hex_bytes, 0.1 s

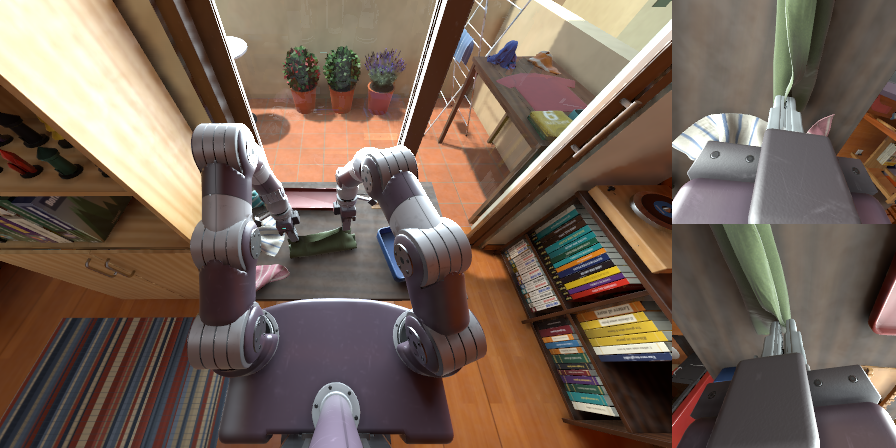R 38 723 453, 1 99 -17, -13 17 98, 7. L -155 726 405, 17 97 -15, 14 -17 -98, 2. Base. Head 0 57. Camera 794, 0 84 54, 100 0 0

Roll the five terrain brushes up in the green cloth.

7FE83282781B81C7F9EE57F97C481F80D8257F9F7C800800800800800
